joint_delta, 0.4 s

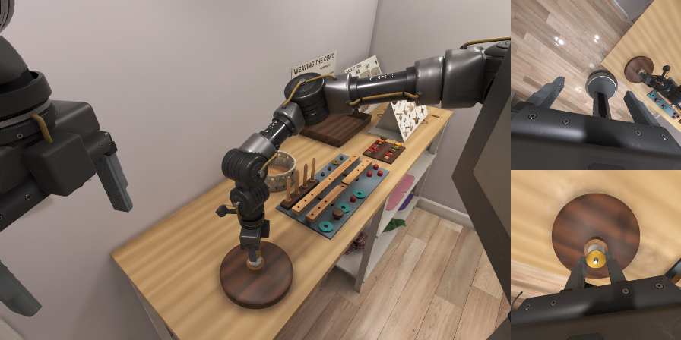R joints 78 12 -109 75 -66 -6 -35, 543 -122 910, 0 0 -100, 15 -99 0, 34. L joints 134 14 -131 74 -77 48 139, 588 236 1352, 0 0 -100, 0 -100 0, 110. Torso joints 894. Camera 367 357 1552, 25 -78 -58, -96 -28 -5

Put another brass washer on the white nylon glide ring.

R496501499499506495498466 L500500500499500500500500
